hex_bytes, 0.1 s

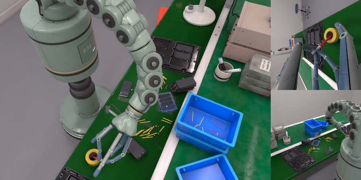R -125 793 253, -55 57 -61, 80 56 -20, 7, tips 0 -10 191, 103 -33 189, 6 8 191, -6 8 191, -103 -33 189. Camera 1647, -1 82 58, 100 1 0

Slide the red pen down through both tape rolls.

8077FF7F7800800800FFF8007C181B80080080080083380D80183280C800800800
